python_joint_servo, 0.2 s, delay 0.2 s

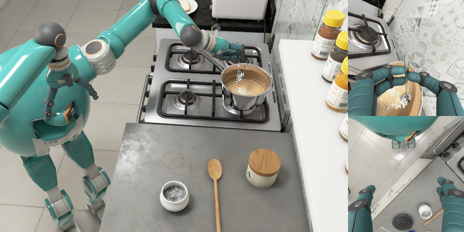R joints 140 39 -52 101 -54 111 -163, 304 16 265, 0 0 -100, 0 100 0, 126, tips 0 -75 146, 12 74 147, -12 74 147. L joints 113 127 -79 122 -127 93 49, 393 648 194, 28 80 -54, 75 18 64, 2, tips 0 11 129, 12 -9 130, -12 -7 130. Torso joints 396. Camera 1072 -228 994, -53 44 -72, 64 77 0
right.servo_j([2.452, 0.680, -0.915, 1.768, -0.943, 1.930, -2.849])
right.gripper.move(0.126)
right.move_thumb(0.000, -0.075, 0.146)
right.move_index(0.012, 0.074, 0.147)
right.move_middle(-0.012, 0.074, 0.147)
left.servo_j([1.968, 2.218, -1.383, 2.126, -2.219, 1.620, 0.847])
left.gripper.move(0.002)
left.move_thumb(0.000, 0.011, 0.129)
left.move_index(0.012, -0.009, 0.130)
left.move_middle(-0.012, -0.007, 0.130)
torso.move(0.396)

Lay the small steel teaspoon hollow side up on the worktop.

right.servo_j([2.449, 0.680, -0.916, 1.770, -0.944, 1.928, -2.848])
left.servo_j([1.907, 2.185, -1.433, 2.207, -2.463, 1.663, 0.801])
left.gripper.move(0.000)
left.move_thumb(0.000, 0.010, 0.129)
left.move_index(0.012, -0.008, 0.129)
left.move_middle(-0.012, -0.006, 0.129)
